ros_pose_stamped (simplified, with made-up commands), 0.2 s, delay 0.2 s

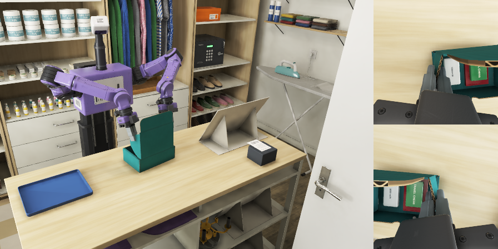R 586 -109 186, 34 9 -94, 29 -96 2, 7. L 580 122 184, 34 -7 -94, -24 -97 -1, 7. Base. Camera 1767 -796 923, -68 59 -44, 64 77 4
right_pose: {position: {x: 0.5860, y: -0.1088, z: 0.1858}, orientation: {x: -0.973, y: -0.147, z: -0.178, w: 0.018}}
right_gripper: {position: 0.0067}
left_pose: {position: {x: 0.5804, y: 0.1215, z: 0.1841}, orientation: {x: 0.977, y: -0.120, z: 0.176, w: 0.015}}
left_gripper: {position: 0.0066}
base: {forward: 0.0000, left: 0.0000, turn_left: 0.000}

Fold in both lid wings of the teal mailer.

right_pose: {position: {x: 0.5591, y: -0.0934, z: 0.1698}, orientation: {x: -0.952, y: 0.059, z: -0.301, w: 0.003}}
right_gripper: {position: 0.0049}
left_pose: {position: {x: 0.5547, y: 0.1051, z: 0.1683}, orientation: {x: 0.951, y: 0.085, z: 0.298, w: -0.003}}
left_gripper: {position: 0.0047}
